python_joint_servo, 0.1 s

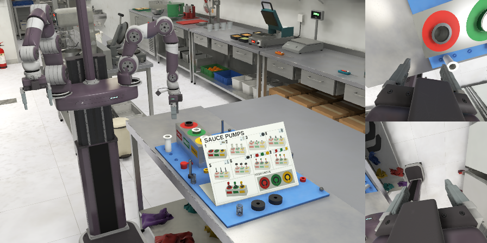R joints 22 6 6 114 0 54 -22, 357 -311 445, 0 0 -100, 0 -100 0, 94. L joints 70 17 46 117 -3 -2 -7, 140 411 190, 1 1 -100, 87 -49 0, 79. Torso joints 972. Base. Camera 2181 -390 1023, -86 35 -37, 40 92 -4
right.servo_j([0.391, 0.108, 0.100, 1.990, 0.000, 0.943, -0.391])
right.gripper.move(0.094)
left.servo_j([1.219, 0.301, 0.811, 2.050, -0.052, -0.028, -0.114])
left.gripper.move(0.079)
torso.move(0.972)
base.move(0.000, 0.000, 0.000)

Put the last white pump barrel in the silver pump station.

right.servo_j([0.391, 0.107, 0.100, 1.991, 0.000, 0.943, -0.391])
left.servo_j([1.220, 0.300, 0.811, 2.050, -0.052, -0.028, -0.115])
